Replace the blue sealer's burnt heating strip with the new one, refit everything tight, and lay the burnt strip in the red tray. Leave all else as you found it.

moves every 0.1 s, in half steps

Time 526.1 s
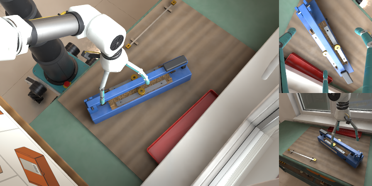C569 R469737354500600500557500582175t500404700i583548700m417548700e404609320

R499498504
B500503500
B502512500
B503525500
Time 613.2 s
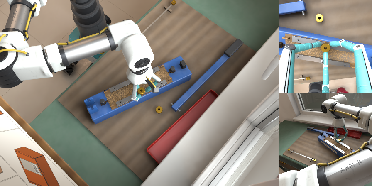C569 R487758352500600500401500486028t500479699i518510699m483511699e396682344

R499498504500508500500t500498500i502501500m497501500e500496500
R499498504500546500500t500498500i501501500m497500500e497492504
R499496504498590500500
R499496504498624500500
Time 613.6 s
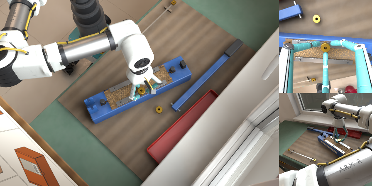C569 R487758352500600500400500507034t500477699i520512699m480512699e396681344

R502496502498638500500e500494502
R502498502500642500500m499500501
R502498502500642500500
R500498502500642500500e498494502
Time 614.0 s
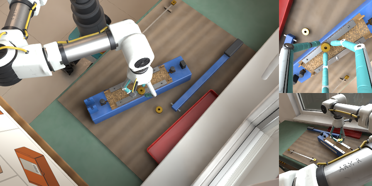C569 R488758352500600500436500577035t500476699i520512699m479512700e396680344

R500496502500642500500
R499496504500644500500e497486504
R499498504500644500500
R500498502500644500500
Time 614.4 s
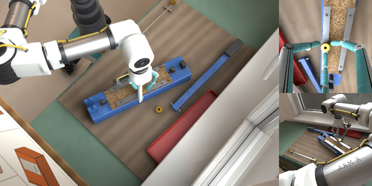C569 R488758352500600500512500599035t500476699i520512699m479512700e396678344

R500496502500642500500e500492502
R497496504500642500500
R499498504500644500500
R499498504500644500500e502492502
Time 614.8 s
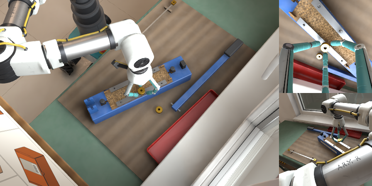C569 R487758352500600500581500559035t500476699i520512699m479512700e396676345

R500498502500644500500
R500496502500642500500e499486504
R500496502500642500500t500501501i498499500m503498500
R500496502500642500500t500504501i496498500m505497500
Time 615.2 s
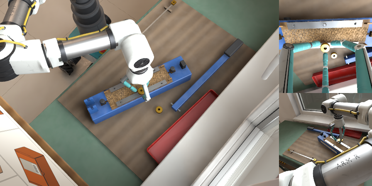C569 R487758352500600500598500480034t500476699i520512699m479512700e396674345

R500498502500636500500m505497499e502492502
R499498504500598500500t500506500i496498500m505497500
R499498504500546500500t500506500i496498500m505498500
R499496504500474500500t500506500i496498500m500499500
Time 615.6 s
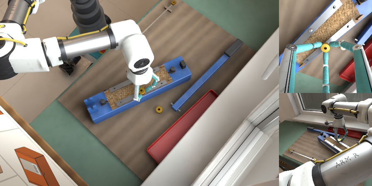C569 R487758352500600500569500427024t500482700i516509700m484510700e396673346

R499498504500416500500t500503499i498499500m503497499e498508498
R499498504500378500500t500509496i490493496m512492495
R500498502500362500500t500515494i484488493m521489492
R500498502500358500500e499516496
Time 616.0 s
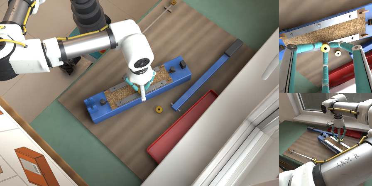C569 R487758352500600500597500476022t500483699i514510699m484509700e396674345

R500496502500356500500t500515495i484487493m521489492
R501496504498356500500t500514495i485488493m518490493e500508498
R501496504500356500500t500515495i484487493m519489492
R501496504500356500500t500514495i485488493m518490493
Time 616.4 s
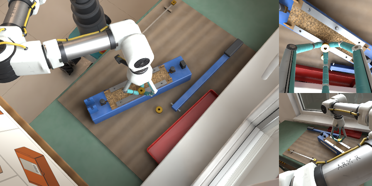C569 R487758352500600500584500555021t500483699i514509699m485509699e396676345

R500496502500358500500t500516495i483487493m520489492e495512497
R500496502500358500500t500519493i480486491m522488491
R500496502500358500500t500521493i478485490m524486490
R500496502500356500500t500515496i485489494m517490494e496512497
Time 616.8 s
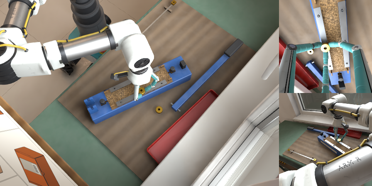C569 R487758352500600500517500599021t500483699i514509699m486509699e396678344

R501496504500356500500t500516495i483487493m519488493
R501496504500356500500t500514496i485488494m516490494e500510498
R501496504500356500500t500516494i482487492m519488492
R501496504500356500500t500515495i483488493m517489493e496506499
